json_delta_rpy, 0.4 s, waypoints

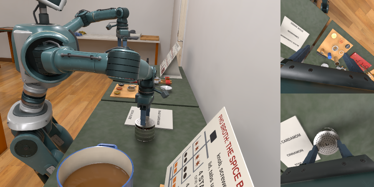R 412 -234 91, 0 -1 -100, -57 -82 1, 63. L 424 240 310, 0 0 -100, 0 100 0, 110. Base. Camera 100 -1020 531, 32 88 -36, 95 -32 4

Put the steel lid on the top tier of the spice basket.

{"right": {"position": {"x": 0.0, "y": 0.0, "z": -10.0}, "grip": 0.50}, "left": {"position": {"x": 0.0, "y": 0.1, "z": -0.1}}}
